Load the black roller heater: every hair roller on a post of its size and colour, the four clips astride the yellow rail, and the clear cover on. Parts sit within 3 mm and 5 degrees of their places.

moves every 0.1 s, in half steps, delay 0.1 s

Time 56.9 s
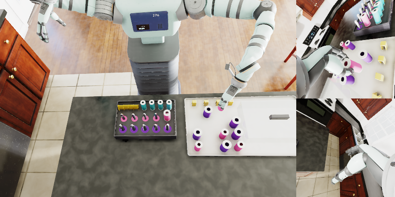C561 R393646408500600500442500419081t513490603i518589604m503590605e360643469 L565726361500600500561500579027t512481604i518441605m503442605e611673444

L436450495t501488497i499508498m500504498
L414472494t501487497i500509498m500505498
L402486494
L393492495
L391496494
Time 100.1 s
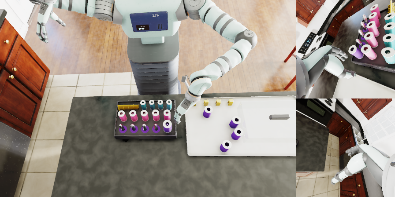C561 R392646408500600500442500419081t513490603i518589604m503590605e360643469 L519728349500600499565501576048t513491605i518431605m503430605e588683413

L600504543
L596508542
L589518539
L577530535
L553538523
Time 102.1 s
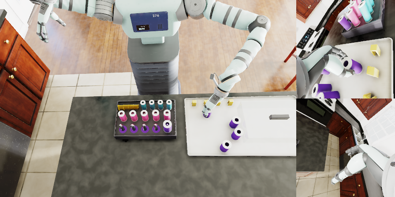C561 R393646408500600500442500419081t513490603i518589604m503590605e360643469 L551747362500600500566500575036t513486605i518437605m503437605e608686436

Lt500496500i500501500m500500499
Lt501490498i499504499m500500499
L500492502t501486498i499508499m500502499
L500464502t501491498i500506499
L500432502t500491499i500508499m500504500
L499408504
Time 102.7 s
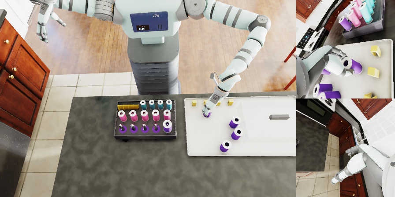C561 R393646407500600500442500419081t513490603i518589604m503590605e360643469 L551744361500600500566500575034t513484604i518437605m503438605e608685436

L495400503t500489498m500504499
L480410497t501487498i499508499m500504499
L461430490t501486497i499509498
L438452480
L417472474i500509498
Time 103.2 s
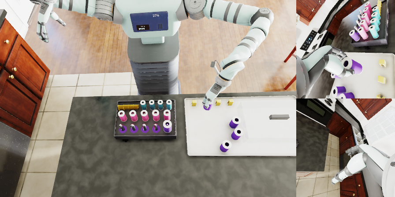C561 R393646408500600500442500419081t513490603i518589604m503590605e360643469 L546721360500600500566500575033t512484605i518438605m503439605e607676435

L405486472
L399494471
L397496471
L397496471
L399496471
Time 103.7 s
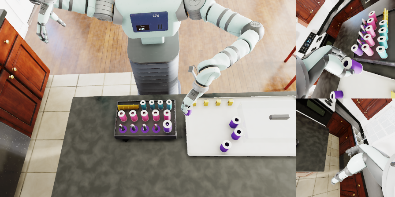C561 R393646407500600500442500419081t513490603i518589604m503590605e360643469 L520717352501600501566499575033t512484604i518438605m503439605e592677416

L399498471e417496448
L400500469e413500453
L403502472e410506459
L424512479
L450516486
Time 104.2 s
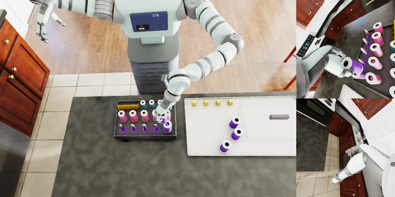C561 R392647407500600500442500419081t513490603i518589604m503590605e360643469 L492718344501600501566499575033t512484604i518438605m503439605e568677402

L477512494
hold
hold
hold
hold
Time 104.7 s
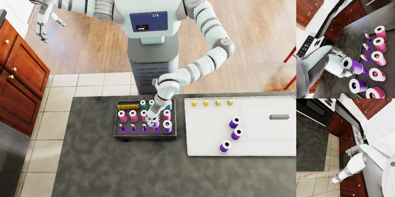C561 R392646407500600500442500419081t513490603i518589604m503590605e360643469 L485720341501600500566499575033t512484604i518438605m503439605e561679400

hold
L502508498
L504520499
L504532501
L504542503
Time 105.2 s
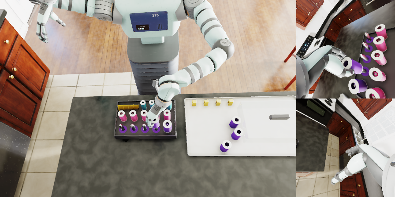C561 R392647407500600500442500419081t513490603i518589604m503590605e360643469 L485723341501600500566499575033t512484604i518438605m503439605e561681400

L504546503
L502546502
L502540502
L501528504t501490498i500507499
L502512502t500497500i500502500m500501500
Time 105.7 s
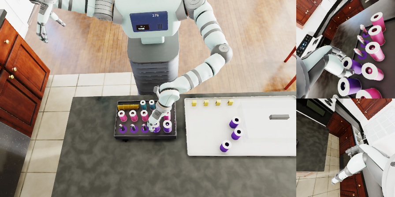C561 R392647407500600500442500419081t513490603i518589604m503590605e360643469 L485736341500600500566499575033t512484604i518438605m503439605e561688400

L504502503t500501500i500499500m500499500
L504498503t500501500i500499500m500498500
Lt500501500i500498500m500498500
Lt500502500i500497500m500497500
Lt500505500i500495500m500494500
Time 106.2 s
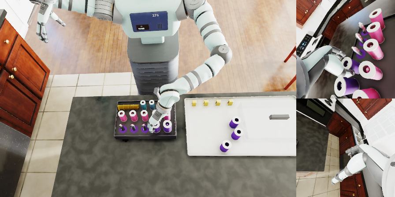C561 R392646408500600500442500419081t513490603i518589604m503590605e360643469 L485738341500600500566500575038t512486605i518436606m503436605e561689400

Lt500504500m500495500
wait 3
L502496502
hold
hold
L502472502
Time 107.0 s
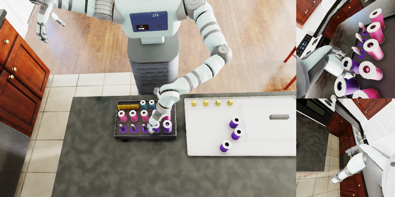C561 R392647407500600500442500419081t513490603i518589604m503590605e360643469 L485738341500600500566500575046t512490605i518431606m503431606e561689400

L506450501500498500500t501501500i500499500
L525450496500494500500
L546464491500490500500
L572478482500480500500
L591490477500472500500
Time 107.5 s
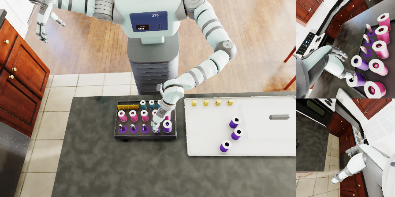C561 R392647408500600500442500419081t513490603i518589604m503590605e360643469 L492728339500600500561500580047t513491605i518431606m503431606e565684401

L597496476500468500500
L600498474500466500500
L598498474498468500500e537488518
L595496475498468500500
L595496475500466500500
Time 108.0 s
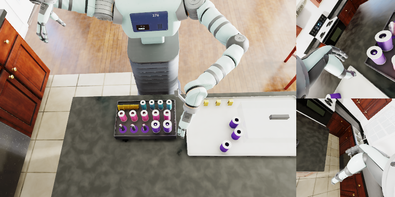C561 R392646407500600500442500419081t513490603i518589604m503590605e360643469 L519728331500600500534500594047t513491605i518431606m503431606e577681406

L597498476500466500500
L598498474500468500500
L596498473500468500500
L593502475500468498500
L593508475498468498500
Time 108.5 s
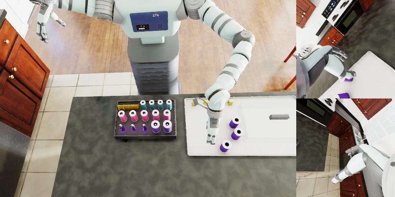C561 R393646407500600500442500419081t513490603i518589604m503590605e359643469 L546728323499600500502500600048t513491605i518431606m503431606e584681410

L585518478498470500500
L570528483498474500500
L546536489500480500500
L523536496500488498500
L508520499
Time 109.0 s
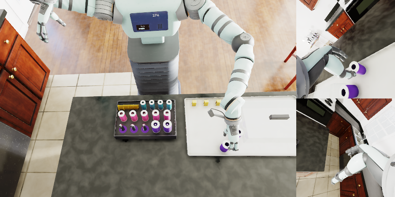C561 R393646407500600500442500419081t513490603i518589604m503590605e359643469 L564736317499600500478499598048t513491605i518431606m503431606e584684410

hold
hold
hold
L500512502
L500526502
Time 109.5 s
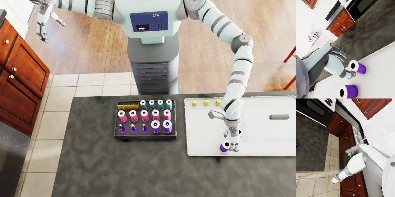C561 R393646408500600500442500419081t513490603i518589604m503590605e359643469 L565738317500600500477500597048t513491605i518431606m503431606e584686410

L502532502
L502532502t500497500i499502500m501503500
L499522504t500491500i499508500m501505500
L499508504498500502500t500489500i500511500m500505500
L500500502t500496500i500505500m500505500
